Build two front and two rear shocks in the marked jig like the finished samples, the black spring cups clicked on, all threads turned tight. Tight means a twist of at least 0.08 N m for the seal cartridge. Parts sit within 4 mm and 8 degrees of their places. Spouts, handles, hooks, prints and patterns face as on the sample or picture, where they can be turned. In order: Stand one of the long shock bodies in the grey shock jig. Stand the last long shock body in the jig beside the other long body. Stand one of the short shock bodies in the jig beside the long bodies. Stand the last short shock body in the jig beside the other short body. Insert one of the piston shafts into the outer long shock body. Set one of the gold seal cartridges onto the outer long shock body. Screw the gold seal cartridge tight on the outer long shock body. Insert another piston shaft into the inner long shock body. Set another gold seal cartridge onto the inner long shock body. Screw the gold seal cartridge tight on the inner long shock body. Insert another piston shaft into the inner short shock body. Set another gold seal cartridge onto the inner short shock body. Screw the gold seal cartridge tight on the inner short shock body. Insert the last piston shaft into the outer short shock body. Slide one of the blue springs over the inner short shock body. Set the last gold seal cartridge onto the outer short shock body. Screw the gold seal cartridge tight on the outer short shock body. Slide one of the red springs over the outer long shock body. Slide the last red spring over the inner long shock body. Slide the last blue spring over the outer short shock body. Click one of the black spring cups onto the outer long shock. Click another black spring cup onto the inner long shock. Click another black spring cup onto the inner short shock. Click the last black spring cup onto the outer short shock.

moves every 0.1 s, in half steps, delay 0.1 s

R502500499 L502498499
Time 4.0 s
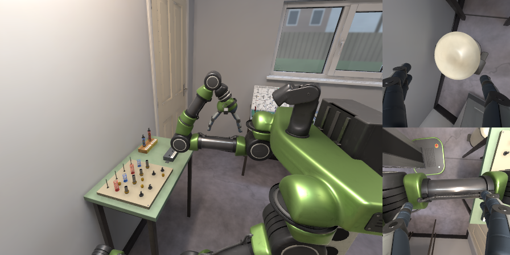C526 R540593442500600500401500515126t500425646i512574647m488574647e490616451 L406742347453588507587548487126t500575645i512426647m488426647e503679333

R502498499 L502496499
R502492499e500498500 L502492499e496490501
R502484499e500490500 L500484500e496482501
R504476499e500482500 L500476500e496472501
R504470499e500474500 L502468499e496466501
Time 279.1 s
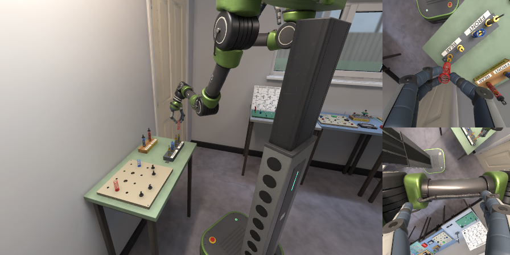C526 R599475527500600500437500578126t500425646i512574647m488574647e568497568 L477628542510599505410511458011t500514645i512485646m488485646e520573466

hold
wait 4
L501508496498500499500
L500518494
L500526494496500499500
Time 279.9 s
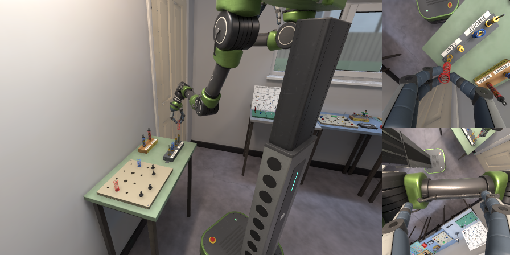C526 R599475527500600500437500578126t500425646i512574647m488574647e568497568 L477629542510599504410511458011t500514645i512485646m488485646e520573466

L500528494
L501528496
L501530498498500501500
L501528498
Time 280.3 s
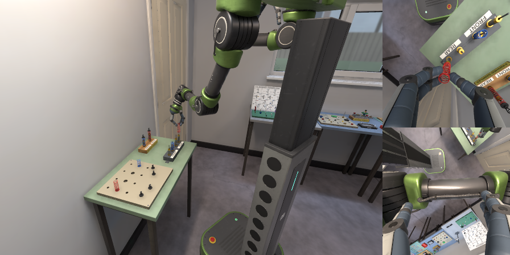C526 R599475527500600500437500578126t500425646i512574647m488574647e568497568 L477634542510599502410510458011t500514645i512485646m488485646e520573467

L501524498
L501518498
L501514498
L499510498
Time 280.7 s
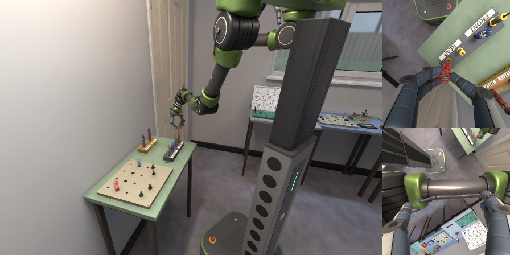C526 R599475527500600500437500578126t500425646i512574647m488574647e568497568 L477639542510599501410510458011t500514645i512485646m488485646e520573468

L499510498
hold
hold
hold
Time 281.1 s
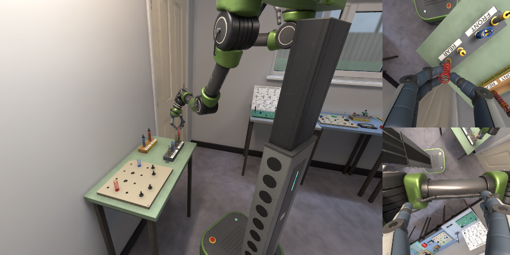C526 R599475527500600500437500578126t500425646i512574647m488574647e568497568 L477640542510599501410510458011t500514645i512485646m488485646e519572468

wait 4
L501498496
hold
hold
hold
L499502498
L499510498
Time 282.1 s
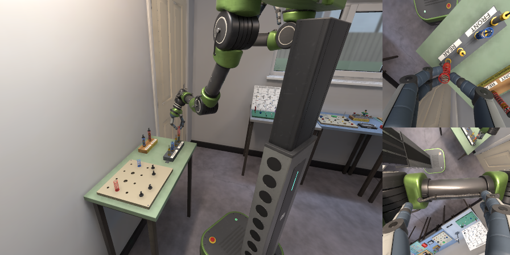C526 R599475527500600500437500578126t500425646i512574647m488574647e568497568 L477640541510599501410510458011t500514645i512485646m488485646e520573468

L501520498
L501530498
L502536499
L501540498
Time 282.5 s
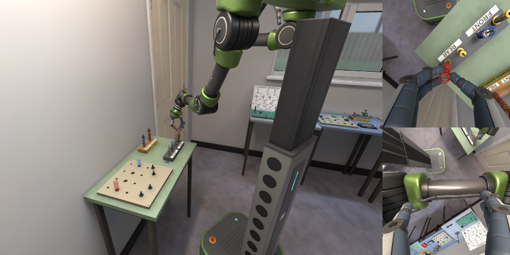C526 R599475527500600500437500578126t500425646i512574647m488574647e568497568 L477644541510599501410510458011t500514645i512485646m488485646e519572468

L501538498
L501532498
L501522498
L499512498
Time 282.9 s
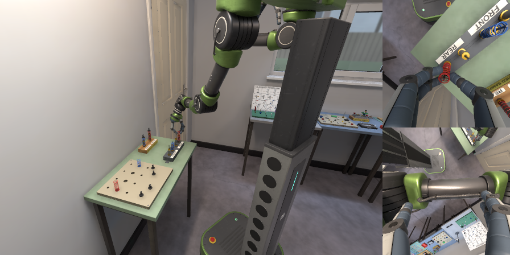C526 R599475527500600500437500578126t500425646i512574647m488574647e568497568 L477651541510599501410510458011t500514645i512485646m488485646e519571470

Li500505498m500506499
hold
L501500498
hold
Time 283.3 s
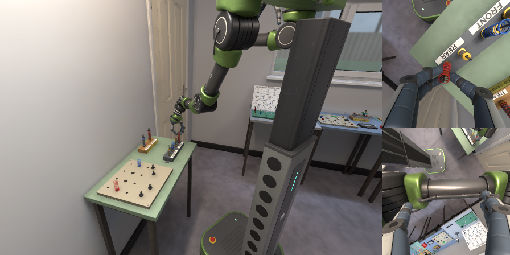C526 R599475527500600500437500578126t500425646i512574647m488574647e568497568 L477652542510599501410510458011t500514645i512485646m488485647e518571471

hold
Lt500495498i500503499m500505498
Lt500498500i500501500m500502500
Lt500501500i500499500m500499500
Lt500502500i500498500m500498500
L501496496t500503500i500497500m500496500
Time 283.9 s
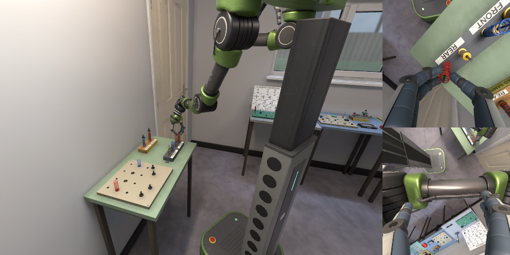C526 R599475527500600500437500578126t500425646i512574647m488574647e568497568 L477652542510599501410510458013t500515646i512485647m488485647e518571471

L501484496t500504500i500496500m500495500
L499466498t500506500i500495500
L499436498t500504500i500497500
L495414491m500499499
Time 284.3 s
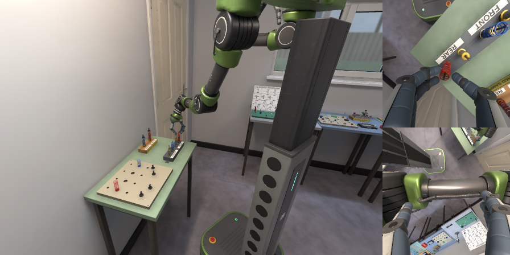C526 R599475527500600500437500578126t500425646i512574647m488574647e568497568 L477650541510599501410510458021t500519646i512481646m488480647e519571470

L477418457
L454442419
L438468391
L431484380502500499500
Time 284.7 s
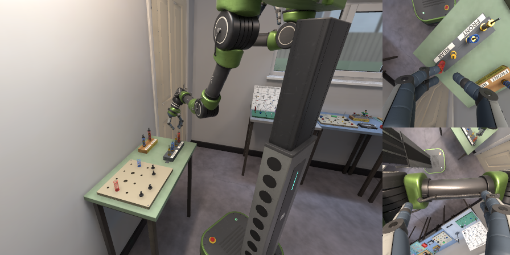C526 R599475528500600499437500578126t500425646i512574647m488574647e568497568 L474637536510599502410510458025t500521646i512479646m488479646e520575463

L428494379
L428500379
L429504381
L431506380
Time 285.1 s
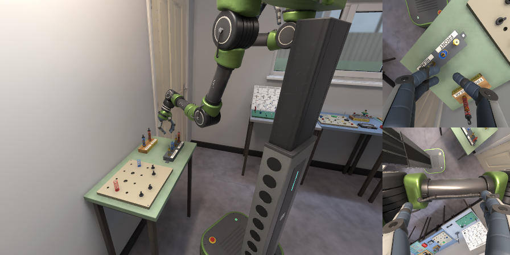C526 R599475527500600500437500578126t500425646i512574647m488574647e568497568 L462635515510599503410511458025t500521646i512479646m488479646e520580449

L431506380
L431508380501500502500
L431510380
L431512380
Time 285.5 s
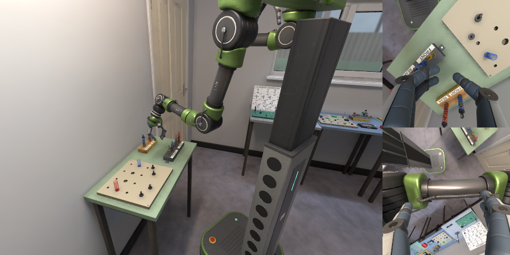C526 R599475527500600500437500578126t500425646i512574647m488574647e568497568 L449637495511599503410511458025t500521646i512479646m488479646e521583439

L431512380
L431514380
L429514383
L431516382501500502500
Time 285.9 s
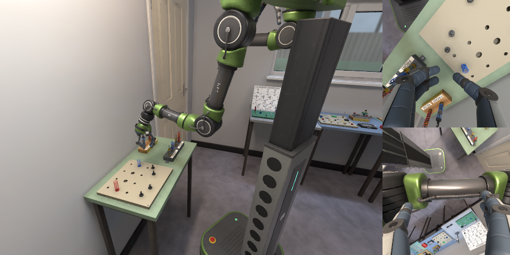C526 R599475527500600500437500578126t500425646i512574647m488574647e568497568 L437639474510599504410511458025t500521646i512479646m488479646e520584434

L429518383
L431520382
L431522382
L434524384500498500500
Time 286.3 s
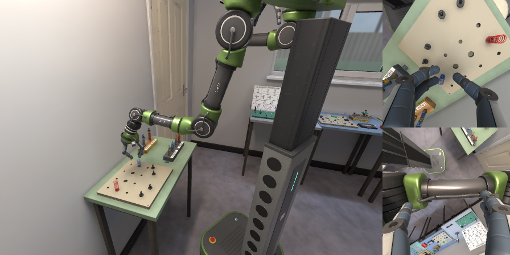C526 R599475527500600500437500578126t500425646i512574647m488574647e568497568 L423643451510599504410511458025t500521646i512479646m488479646e516583430

L432526386
L435530389
L444532404501500502500
L457532421
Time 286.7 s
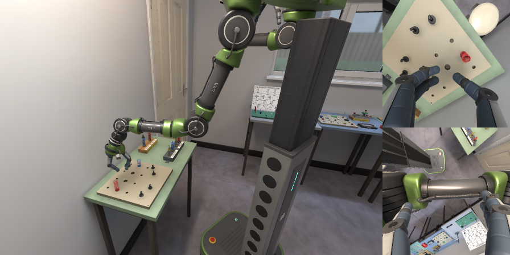C526 R598475527500600500437500578126t500425646i512574647m488574647e568497568 L412647434511599505410512457025t500521646i512479646m488479646e507581427

L473530447
L485524471
L494514487
hold
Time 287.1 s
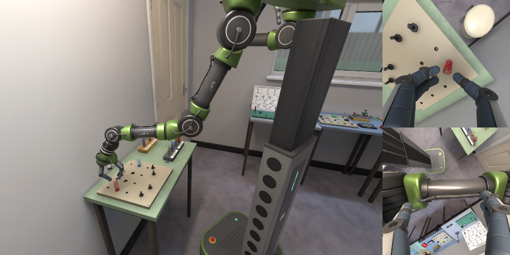C526 R598475527500600500437500578126t500425646i512574647m488574647e568497568 L405654422510599505410512458025t500521646i512479646m488479646e501578424

hold
hold
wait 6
L504504501
L503516503500502500500
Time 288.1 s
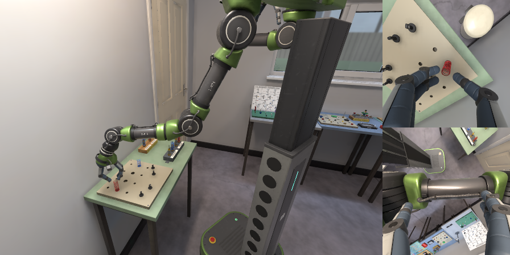C526 R598475527500600500437500578126t500425646i512574647m488574647e568497568 L405654422510599505410511458025t500521646i512479646m488479646e500578424

L503530503
L502536501
L502534501t500494499i500505500m500504500
L504522499
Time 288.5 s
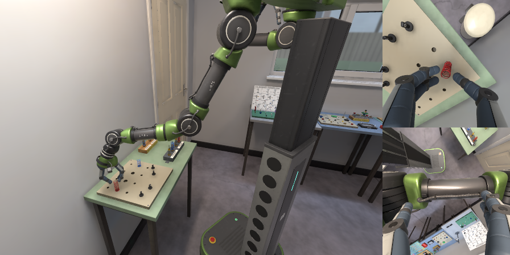C526 R598475527500600500437500578126t500425646i512574647m488574647e568497568 L405658423510599505410511458025t500521646i512479646m488479646e499578424

L502510499t500494500i500505500m500504500
Lt500495500i500505500m500504500
Lt500496500i500505500m500504500
Lt500501500i500501500m500501500
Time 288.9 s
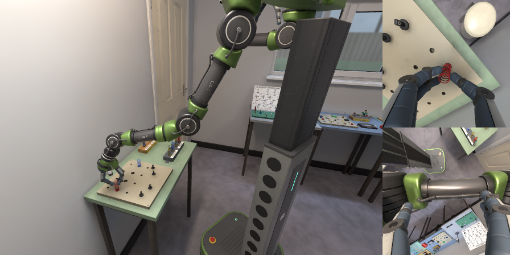C526 R598475527500600500437500578126t500425646i512574647m488574647e568497568 L405662423510599505410511458015t500516645i512484647m488483646e498577424

Lt500497499i500502499m500502500
Lt500493497i500504498m500504498
L504492499
L504480499i500505498m500505498
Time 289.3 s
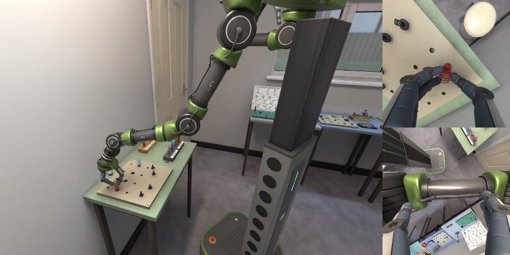C526 R598475527500600500437500578126t500425646i512574647m488574647e568497568 L405662423510599505410511458012t500514645i512486647m488484647e498577424

L504454501
L504424501
L513404515
L531404543
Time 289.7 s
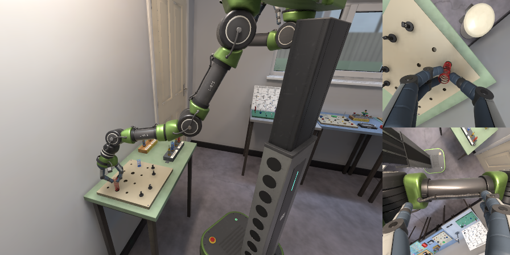C526 R598475527500600500437500578126t500425646i512574647m488574647e568497568 L405655423510599505410511458011t500514645i512486646m488484646e500578424

L550418575
L565436596
L572450606
L575462610
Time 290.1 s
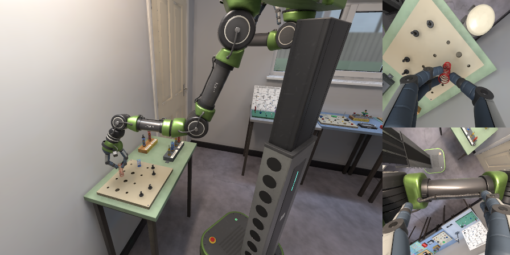C526 R598475527500600500437500578126t500425646i512574647m488574647e568497568 L412640433510599505410511458011t500514645i512486646m488484646e509581427

L575468612
L575472612
L576476614
L578480613
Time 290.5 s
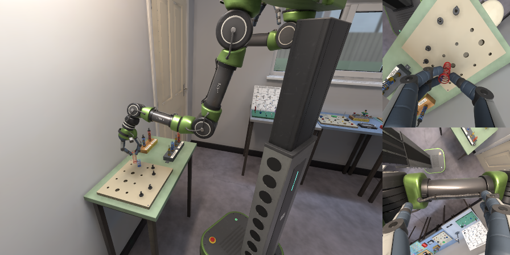C526 R599475527500600500437500578126t500425646i512574647m488574647e568497568 L425634453509599504410510458011t500514645i512486646m488484646e517583430

L576480614500500500500
L576482614
L576484614
L576486614
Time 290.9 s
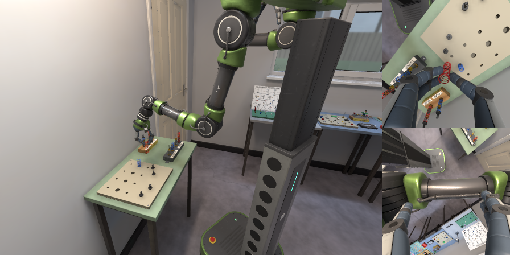C526 R599475527500600500437500578126t500425646i512574647m488574647e567497568 L438631473509599504410510458011t500514645i512486646m488484646e522584433

L576486614
L576488614
L576488614
L576490614
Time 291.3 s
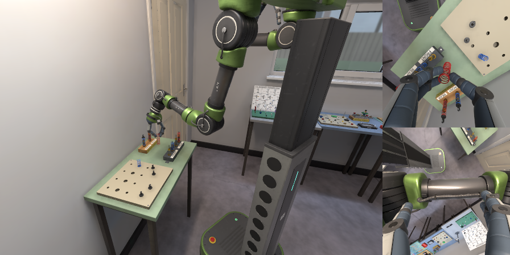C526 R599475527500600500437500578126t500425646i512574647m488574647e568497568 L449629491509600504410510458011t500514645i512486646m488484646e522583438

L578494613
L575494612
L571498605
L561500591
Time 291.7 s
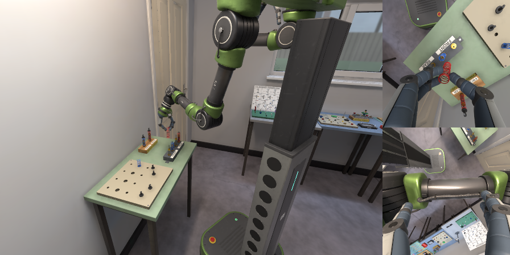C526 R599475527500600500437500578126t500425646i512574647m488574647e568497568 L464628514509600504410510458011t500514645i512486646m488484646e522581447

L547504570
L532506547
L520506526
hold
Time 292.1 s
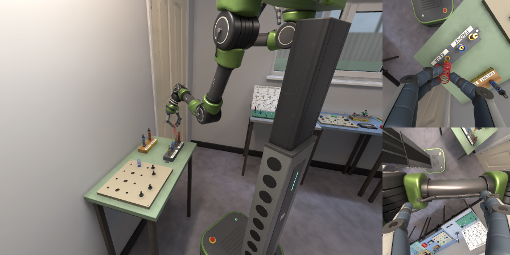C526 R599475528500600500437500578126t500425646i512574647m488574647e568497568 L473629528509599504410510458011t500514645i512486646m488484646e522579455

L502500501
hold
hold
hold
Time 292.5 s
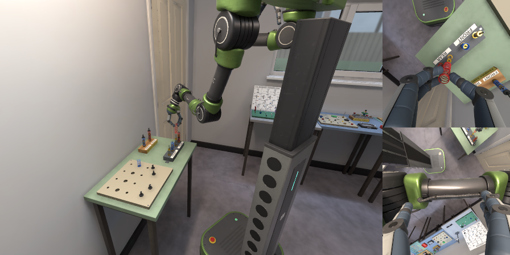C526 R599475527500600500437500578126t500425646i512574647m488574647e568497568 L474629529510599504410511458011t500514645i512486646m488484646e522578456

hold
hold
Li500504499m500506498
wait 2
L501506496
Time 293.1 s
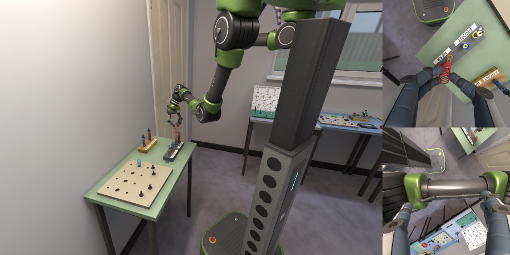C526 R599475527500600500437500578126t500425646i512574647m488574647e568497568 L474629529510599504410511458011t500514645i512486646m488484646e522578456

L500516494
L500522494502498499500
L500524494
L499526496
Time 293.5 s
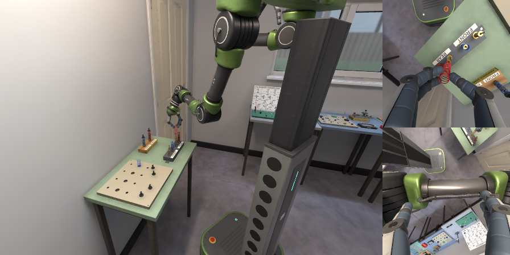C526 R599475527500600500437500578126t500425646i512574647m488574647e568497568 L474632529510599505410511458011t500514645i512486646m488484646e522579455

L501530496
L501528496
L501524498
L501518498
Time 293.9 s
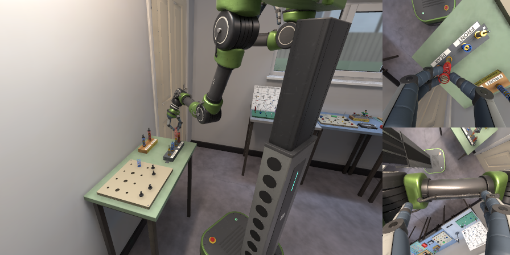C526 R599475527500600500437500578126t500425646i512574647m488574647e568497568 L474637528510599505410511458011t500514645i512486646m488484646e522579455

L499514498
L499510498
L501510498
hold
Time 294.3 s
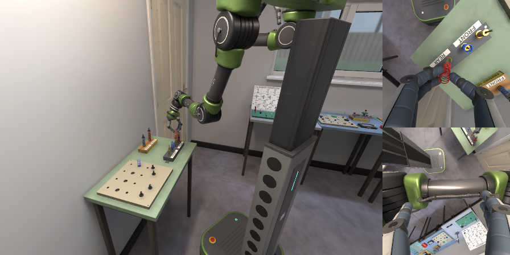C526 R599475527500600500437500578126t500425646i512574647m488574647e568497568 L473640528510599505410511458011t500514645i512486646m488484646e522579455

hold
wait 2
L499504498
L499510498
L499522498
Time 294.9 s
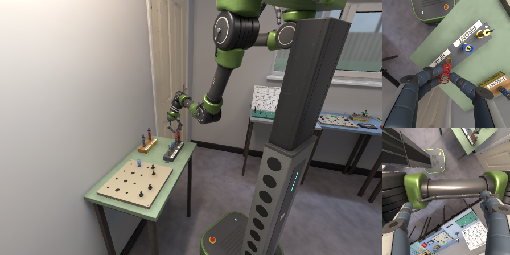C526 R599475527500600500437500578126t500425646i512574647m488574647e568497568 L474641528510599505410511458011t500514645i512486646m488484646e522579455

L501530498
L501538498
L501540498
L502536499
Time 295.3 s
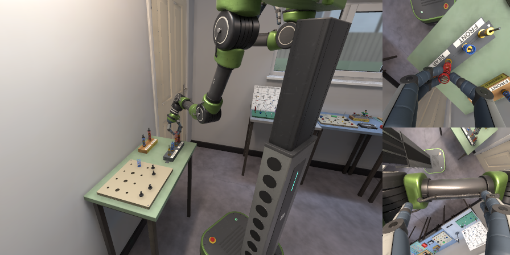C526 R599475527500600500437500578126t500425646i512574647m488574647e568497568 L474646528510599505410511458011t500514645i512486646m488484646e522579455

L501532498
L501522498
L499514498
hold
